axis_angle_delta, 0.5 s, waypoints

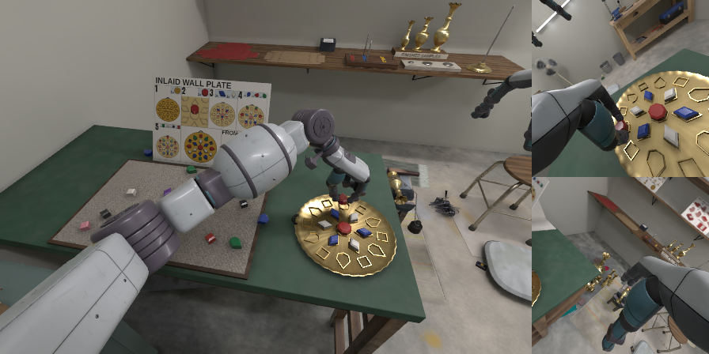R 643 -613 1140, 0 0 -100, 100 0 0, 119, tips 21 -13 152, 30 130 154, 6 130 155. L 670 -291 909, 2 -3 -100, 24 97 -2, 10, tips 21 -36 153, 24 -77 154, 9 -55 79. Base. Camera 206 -10 1433, 74 -8 -67, -11 -99 0

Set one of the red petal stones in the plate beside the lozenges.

right position: 0.0 0.1 0.0; rotation: 0.50 -0.87 -0.03 0.1; thumb: 0.0 0.0 0.0
left position: 0.1 -1.1 -0.6; rotation: 0.02 -0.21 -0.98 1.9; gripper: 0.0; thumb: 0.2 -0.5 -0.1; index: 0.1 0.5 -0.1; middle: 0.0 0.0 0.0
base: 0.0 0.0 0.0
